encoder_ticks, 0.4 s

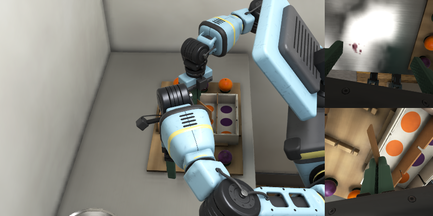R joints 134 43 -101 104 -76 89 -80, 492 -213 1034, 0 0 -100, -66 -75 0, 2. L joints 149 36 -100 98 -61 97 -119, 467 174 1158, 0 0 -100, 0 -100 0, 110. Torso joints 425. Base. Camera 249 972 2074, 22 -71 -66, -97 -24 -6
3574,2541,894,3226,1184,3060,1140,2,3745,2463,905,3164,1351,3148,691,110,425,0,0,2048

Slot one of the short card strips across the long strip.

3562,2570,933,3352,1185,3068,787,0,3744,2463,905,3164,1351,3147,691,110,426,0,0,2048
